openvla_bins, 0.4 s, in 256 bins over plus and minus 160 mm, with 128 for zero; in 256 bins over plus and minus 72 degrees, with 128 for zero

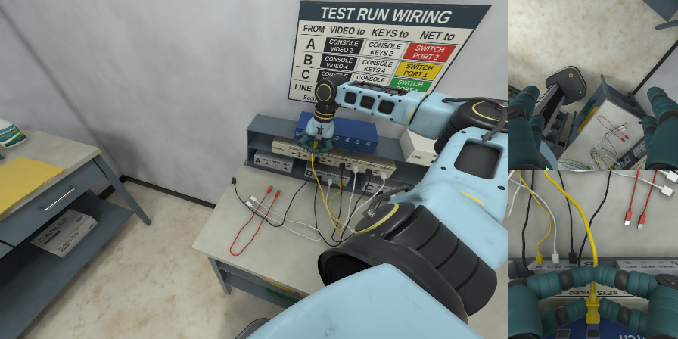R 211 -63 664, 0 71 71, -94 -24 24, 0, tips 19 -5 108, 19 6 108, -19 11 107, -19 -12 107. L -494 -19 122, 0 71 71, -22 -69 69, 112, tips 19 66 131, 19 -66 131, -19 -66 131, -19 66 131. Base. Head -38 45. Camera 647, 0 -71 -71

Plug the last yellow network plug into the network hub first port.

130 123 133 128 128 128 0 128 128 128 128 128 128 128 128 128 128 128 128 128 128 128 128 128 128 255 128 128 128 128 128 128 128 128 128 128 128 128 128 128 128 128 128
